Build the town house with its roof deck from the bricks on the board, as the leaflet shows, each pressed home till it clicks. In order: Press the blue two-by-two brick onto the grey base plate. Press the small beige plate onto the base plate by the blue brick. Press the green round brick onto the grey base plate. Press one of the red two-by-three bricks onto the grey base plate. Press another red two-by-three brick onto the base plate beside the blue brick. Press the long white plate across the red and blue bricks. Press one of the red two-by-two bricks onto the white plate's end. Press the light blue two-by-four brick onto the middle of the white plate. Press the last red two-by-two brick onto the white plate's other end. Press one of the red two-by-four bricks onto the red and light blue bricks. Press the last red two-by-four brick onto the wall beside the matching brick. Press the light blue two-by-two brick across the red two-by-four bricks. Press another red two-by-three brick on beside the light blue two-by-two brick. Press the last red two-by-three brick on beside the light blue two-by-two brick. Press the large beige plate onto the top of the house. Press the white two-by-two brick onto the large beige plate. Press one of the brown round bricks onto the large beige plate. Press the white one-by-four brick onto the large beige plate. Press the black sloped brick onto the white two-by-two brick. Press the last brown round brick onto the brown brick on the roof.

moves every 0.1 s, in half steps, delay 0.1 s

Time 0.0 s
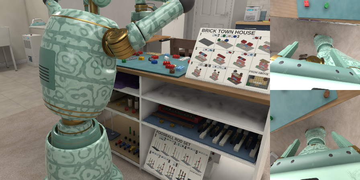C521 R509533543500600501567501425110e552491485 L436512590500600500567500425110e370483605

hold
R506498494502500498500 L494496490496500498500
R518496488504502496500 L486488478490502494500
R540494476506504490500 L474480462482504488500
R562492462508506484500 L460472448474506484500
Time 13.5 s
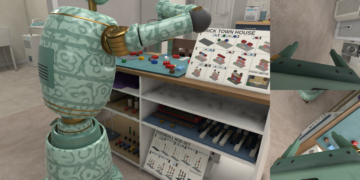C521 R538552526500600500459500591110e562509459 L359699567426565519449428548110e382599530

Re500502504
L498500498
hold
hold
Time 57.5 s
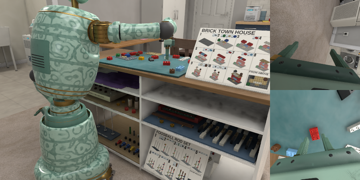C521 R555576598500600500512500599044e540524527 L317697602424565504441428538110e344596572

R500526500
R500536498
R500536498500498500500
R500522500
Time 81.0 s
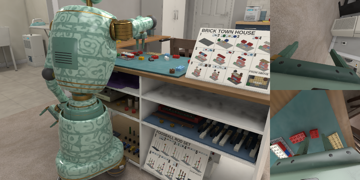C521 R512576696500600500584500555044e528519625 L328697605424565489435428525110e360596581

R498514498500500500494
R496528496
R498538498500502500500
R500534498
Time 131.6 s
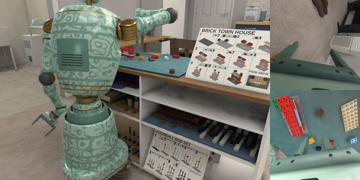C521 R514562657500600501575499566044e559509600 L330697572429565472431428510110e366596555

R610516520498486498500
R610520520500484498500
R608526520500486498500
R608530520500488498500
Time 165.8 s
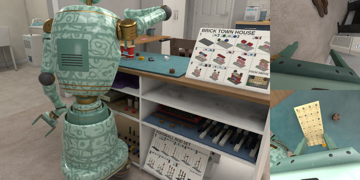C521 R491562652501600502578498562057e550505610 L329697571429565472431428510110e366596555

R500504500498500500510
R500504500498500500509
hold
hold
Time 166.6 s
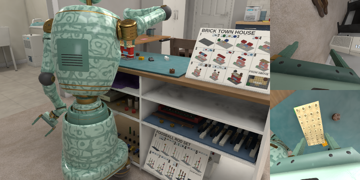C521 R491561653501600501578499562066e550504610 L329697572429565472431428510110e366596555

R476490530500500500460
R466496544500500500460
R460498550500500500460
R468506540500500500488
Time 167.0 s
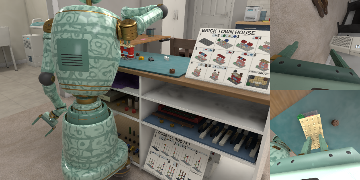C521 R485559660501600501578499562026e545502615 L330697572429565472431428510110e366596555

R482512522
R494516508502500500500
R498518502
R500524500
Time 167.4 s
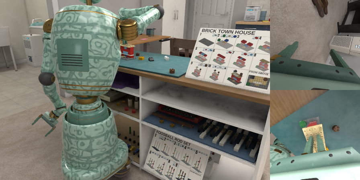C521 R482561664501600501578498562014e539503620 L330697571429565473431428510110e366596555

R500530500
R500530500
R500526500
R500516500
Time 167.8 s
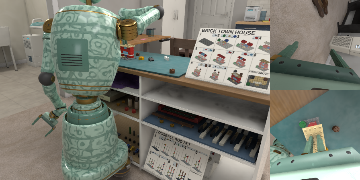C521 R482561664501600502578498562014e540504620 L329697571429565473431428510110e366596555

R500504500
R500502500
hold
hold
R506490500
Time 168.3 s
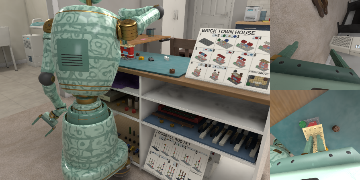C521 R482561664501600501578498562014e539504621 L329697571429565472431428510110e366596555

R514478498
R536472490500504500500
R558476484500508500500
R584482480500512500500
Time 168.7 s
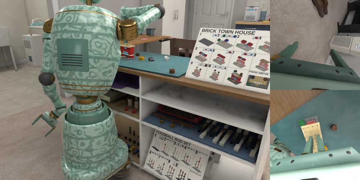C521 R485558663501600501579498561014e542502618 L329697572429565472431428510110e366596555

R598490478500518500530
R606492476500524500500
R606494476498528500500
R606496476498532500500
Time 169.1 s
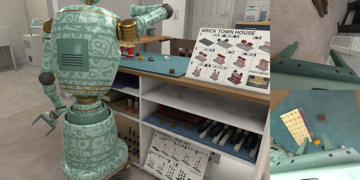C521 R502555660501600502585498553044e553503605 L330697572429565472431428510110e366596555

R608498476498536500500
R608500476500538498500
R606500476500538498500
R606502476498538498500
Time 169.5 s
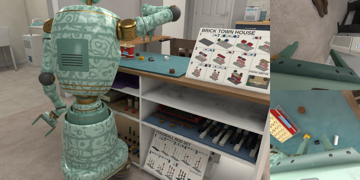C521 R527555655500600501596499528044e562506591 L329697572429565472431428510110e366596555

R608504476498538500500
R606506476500538498500
R606508476500538498500
R604510476500538498500
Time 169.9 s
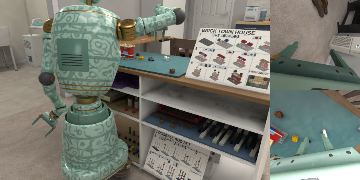C521 R550556651500600500600500500044e567510580 L329697572429565472431428510110e366596555

R606512478500538498500
R606514478500538500500
R606514476500538500500
R606516476500536498500
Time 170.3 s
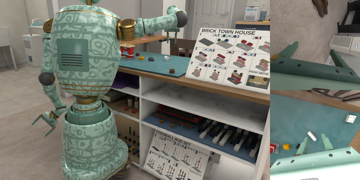C521 R573558646500600500596500473044e569513574 L329697572429565472431428510110e366596555

R604518478500534498500
R606520478500530498500
R604520478500524498500
R598522480500518498500
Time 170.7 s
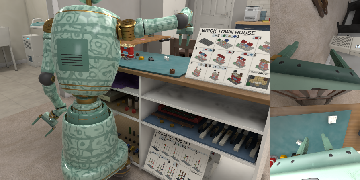C521 R595562642499600500587501450044e569516575 L330697572429565472431428510110e366596555

R588524482500514496500
R564536488500508496500
R538546492500504498500e496512526
R518546498
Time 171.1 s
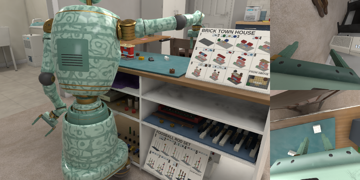C521 R612567638499600500581501441044e568518582 L330697572429565472431428510110e366596555

R506534500
R500518502
R500506500
hold
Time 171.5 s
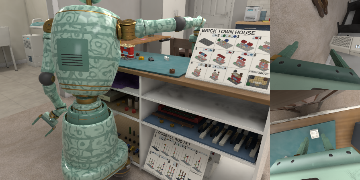C521 R615576638499600500580500440044e567520584 L330697572429565472431428510110e366596555

hold
hold
hold
R500498502
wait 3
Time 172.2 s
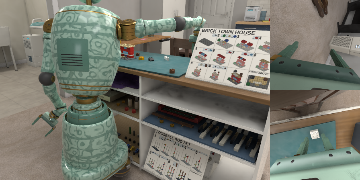C521 R616576638500600500580500440044e567520584 L329697572429565472431428510110e366596555

R496514498
R494530498
R496538496
R500534498
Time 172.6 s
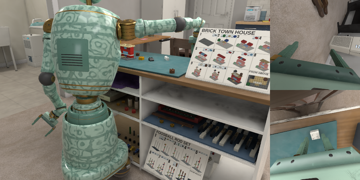C521 R615579638500600500580500440044e568521583 L329697572429565472431428510110e366596555

R500522498
R500508500
R500502498
hold
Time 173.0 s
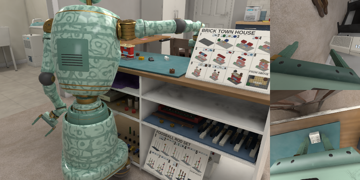C521 R615584638500600500580500440044e568523583 L330697572429565472431428510110e366596555

hold
R498498500500500498460
R498498500500500498460
R500498500500500500470
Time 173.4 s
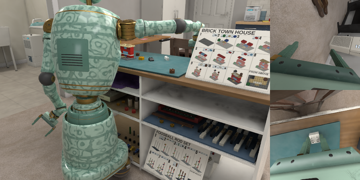C521 R615584638500600500580500440031e568523583 L330697572429565472431428510110e366596555

hold
R500498500
R498484500
R498466500
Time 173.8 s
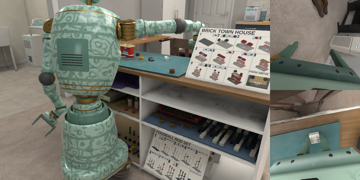C521 R615584638500600500580500440031e568523583 L330697572429565472431428510110e366596555

R498442500
R496422500
R482426504
R462442510500498500500
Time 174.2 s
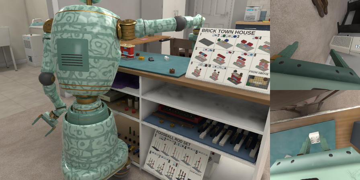C521 R614571638500600500580500440031e568520582 L330697572429565472431428510110e366596555

R434460518500492500500e506478474
R410468524500486502500
R394474526500482502500
R392478526498478502500
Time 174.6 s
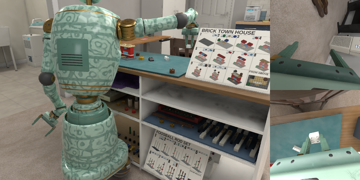C521 R602563641501600501583499445031e569515577 L330697572429565472431428510110e366596555

R392478528498472504500
R390480530500466504500
R388482530500464502500
R390482528500462502500
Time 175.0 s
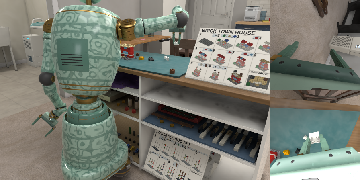C521 R579558647501600500593499462031e569514575 L330697572429565472431428510110e366596555

R390484528498460502500e492480530
R390486530498460502500e484476534
R388488530500460502500e484476542
R390492530500460502500
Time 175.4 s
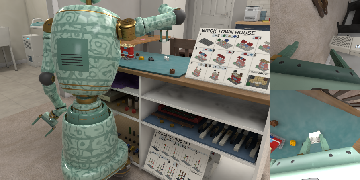C521 R553555653501600500600499493031e567509581 L330697572429565472431428510110e366596556

R390492528500460502500
R390494528500462502500
R390494530500462502500
R388496530500460502500
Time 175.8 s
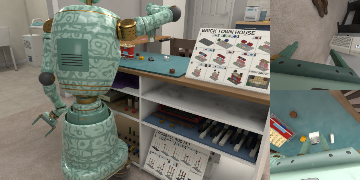C521 R530553659501600500598499522031e562506592 L329697572429565472431428510110e366596555

R388498530500462502500
R390502530500464502500
R392504528500468502500
R394504528502472502500
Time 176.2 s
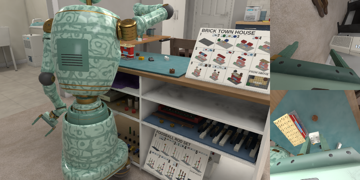C521 R506553665500600499588500547031e553503606 L330697572429565472431428510110e366596555

R396504528502478500500
R404506526502482500500
R426506520502488502500
R456504512500494502500
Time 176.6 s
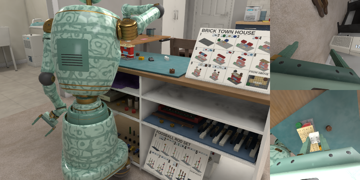C521 R485554670501600500579499561031e539502620 L329697572429565472431428510110e366596555

R482502506
R494500502
R500498500502500500500
hold
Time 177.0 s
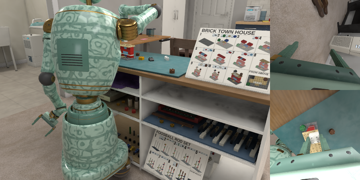C521 R481555671500600500579500562031e535502623 L329697572429565472431428510110e366596555

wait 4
R500500498
hold
hold
hold
R500510498
R498522498502500498500
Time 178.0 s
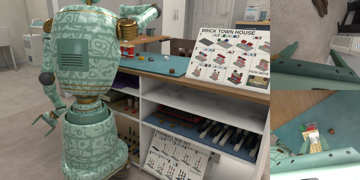C521 R481555671500600500578500562031e536502623 L329697572429565472431428510110e366596555

R498522498
R498516498
R500508496
R498502496
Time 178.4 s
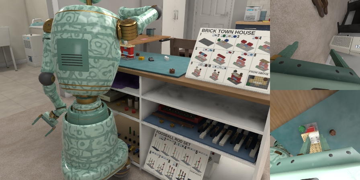C521 R481559671501600501578498562031e536504623 L329697572429565472431428510110e366596555

R498502500
R498502504
R502502502
R506504500
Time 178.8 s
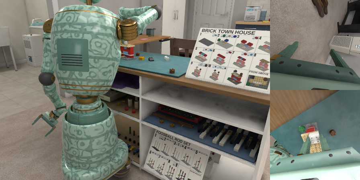C521 R481559671501600501578499562031e536504623 L329697571429565473431428510110e366596555

R504518500
R500530498
R498528498
hold
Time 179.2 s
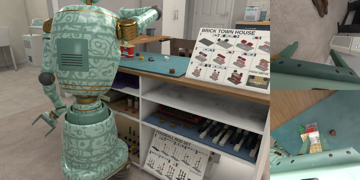C521 R481560671501600502578498562031e536505623 L329697571429565473431428510110e366596555

R500514498
R500504498
R500502498
hold
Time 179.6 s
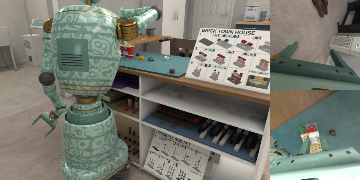C521 R481560671501600501578498562031e536505623 L329697572429565472431428510110e366596555

hold
R500502500500500500513
hold
hold
R498498498
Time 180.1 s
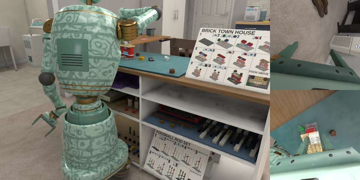C521 R481561671501600501578499562044e536505623 L329697572429565472431428510110e366596555

R500490498
R502476500
R512466502
R528464504500504500500
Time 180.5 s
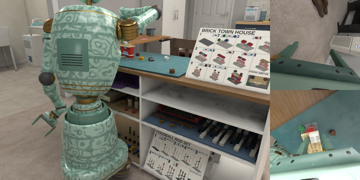C521 R481558671501600501579499562044e536504623 L329697572429565472431428510110e366596555

R550476510500510500500
R570496512498518500500
R574524514498526500500
R564552512500534500500
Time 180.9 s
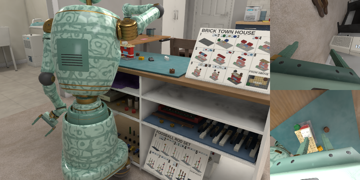C521 R489554672501600501581499558044e540502619 L329697572429565472431428510110e366596555

R552574508500536500500
R546584506500532500500
R536576506500526500500
R526556504500518500500
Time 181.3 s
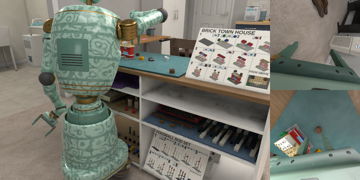C521 R503568675500600500594500535044e546510617 L330697572429565472431428510110e366596555

R512530500502510500500
R504510500
hold
hold
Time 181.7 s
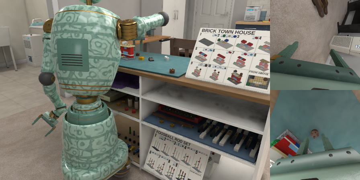C521 R507576676500600500597500526044e547514616 L329697572429565472431428510110e366596555

hold
R498514498
R498528500
R500536500
